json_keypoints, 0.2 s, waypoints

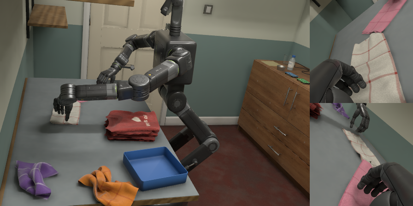R 357 -107 32, 24 27 -93, 64 68 36, 48, tips 15 15 124, 21 78 125, 3 78 126, -12 79 122, -27 81 109. L 587 283 45, 3 -18 -98, -18 97 -18, 38, tips 15 -20 125, 21 -73 125, 4 -73 125, -12 -74 122, -28 -76 109. Base. Camera 586 1742 784, -26 -88 -40, -96 23 13
{"right": {"points": [328.3, -139.3, 144.0, 335.9, -130.6, 19.8, 378.9, -84.3, 44.1], "thumb": [14.9, 15.3, 124.3], "index": [20.8, 77.9, 125.3], "middle": [3.5, 78.2, 125.6], "ring": [-12.3, 78.8, 121.6], "little": [-27.5, 80.7, 109.5]}, "left": {"points": [583.3, 304.0, 162.7, 581.8, 310.9, 39.5, 592.1, 254.9, 49.8], "thumb": [14.8, -20.4, 124.5], "index": [21.0, -73.2, 125.2], "middle": [4.1, -73.5, 124.8], "ring": [-12.5, -74.1, 122.0], "little": [-27.6, -75.8, 109.4]}, "base": [0.0, 0.0, 0.000]}

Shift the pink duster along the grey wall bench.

{"right": {"points": [329.3, -146.3, 142.0, 336.7, -137.7, 17.8, 380.3, -91.7, 42.2], "thumb": [14.8, 15.4, 125.1], "index": [20.7, 78.0, 125.2], "middle": [3.5, 78.3, 125.6], "ring": [-12.2, 79.4, 121.6], "little": [-27.4, 81.4, 109.5]}, "left": {"points": [583.2, 303.9, 162.8, 581.7, 310.8, 39.5, 592.0, 254.8, 49.9], "thumb": [14.7, -20.2, 124.6], "index": [21.0, -72.8, 125.2], "middle": [4.1, -73.6, 124.8], "ring": [-12.4, -74.2, 121.9], "little": [-27.6, -76.0, 109.4]}, "base": [0.0, 0.2, 0.000]}
